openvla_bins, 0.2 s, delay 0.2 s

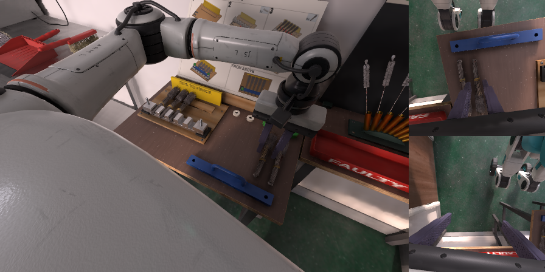R 432 205 127, 0 62 78, -79 -48 38, 128. L 173 39 470, 0 62 79, -87 -38 30, 29. Base. Head 38 52. Camera 451, 0 -62 -78

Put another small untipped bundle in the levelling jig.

128 128 128 128 128 128 255 128 136 138 128 129 129 58 128 128 128 128 128
